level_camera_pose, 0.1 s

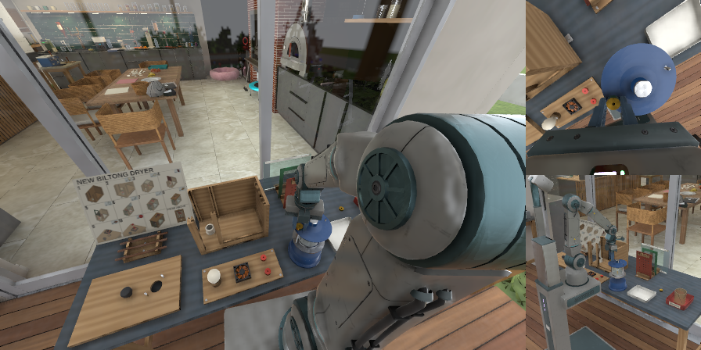R 127 537 360, 0 100 0, 98 0 -18, 24. Base. Camera 758, 0 65 76, 100 0 0
R532634340500600500598500482024 B500500500

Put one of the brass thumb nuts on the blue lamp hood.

R532635340500600500598500482000
